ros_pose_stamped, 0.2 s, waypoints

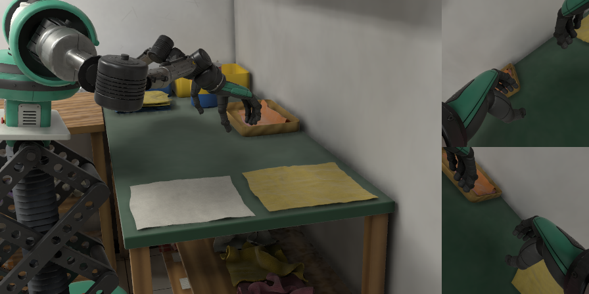R 497 -223 110, 15 4 -99, 97 19 15, 50, tips 14 14 125, 21 79 125, 4 79 126, -12 79 121, -27 82 109. L 491 -41 115, 15 -4 -99, -98 13 -16, 50, tips 15 -14 124, 21 -79 125, 4 -79 126, -13 -80 122, -28 -81 109. Base. Camera -88 -1597 533, 34 89 -31, 93 -37 -4
right_pose: {position: {x: 0.4970, y: -0.2231, z: 0.1102}, orientation: {x: 0.635, y: 0.769, z: 0.063, w: 0.045}}
right_gripper: {position: 0.0498}
right_thumb: {thumb_x: 0.0144, thumb_y: 0.0142, thumb_z: 0.1245}
right_index: {index_x: 0.0209, index_y: 0.0792, index_z: 0.1253}
right_middle: {middle_x: 0.0040, middle_y: 0.0790, middle_z: 0.1256}
right_ring: {ring_x: -0.0125, ring_y: 0.0795, ring_z: 0.1214}
right_little: {little_x: -0.0271, little_y: 0.0816, little_z: 0.1094}
left_pose: {position: {x: 0.4910, y: -0.0412, z: 0.1151}, orientation: {x: -0.657, y: 0.750, z: -0.067, w: 0.044}}
left_gripper: {position: 0.0498}
left_thumb: {thumb_x: 0.0146, thumb_y: -0.0141, thumb_z: 0.1244}
left_index: {index_x: 0.0210, index_y: -0.0788, index_z: 0.1254}
left_middle: {middle_x: 0.0038, middle_y: -0.0790, middle_z: 0.1257}
left_ring: {ring_x: -0.0128, ring_y: -0.0801, ring_z: 0.1219}
left_little: {little_x: -0.0278, little_y: -0.0814, little_z: 0.1091}
base: {forward: 0.0000, left: 0.0000, turn_left: 0.000}

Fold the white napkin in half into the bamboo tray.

right_pose: {position: {x: 0.4746, y: -0.2594, z: 0.1036}, orientation: {x: 0.629, y: 0.775, z: 0.059, w: 0.035}}
right_thumb: {thumb_x: 0.0145, thumb_y: 0.0140, thumb_z: 0.1245}
right_index: {index_x: 0.0209, index_y: 0.0788, index_z: 0.1253}
right_middle: {middle_x: 0.0041, middle_y: 0.0790, middle_z: 0.1256}
right_ring: {ring_x: -0.0125, ring_y: 0.0797, ring_z: 0.1215}
right_little: {little_x: -0.0270, little_y: 0.0815, little_z: 0.1094}
left_pose: {position: {x: 0.4641, y: -0.0759, z: 0.1090}, orientation: {x: -0.668, y: 0.740, z: -0.064, w: 0.041}}
left_gripper: {position: 0.0501}
left_thumb: {thumb_x: 0.0148, thumb_y: -0.0139, thumb_z: 0.1244}
left_index: {index_x: 0.0210, index_y: -0.0790, index_z: 0.1255}
left_middle: {middle_x: 0.0038, middle_y: -0.0791, middle_z: 0.1256}
left_ring: {ring_x: -0.0128, ring_y: -0.0803, ring_z: 0.1220}
left_little: {little_x: -0.0277, little_y: -0.0816, little_z: 0.1091}
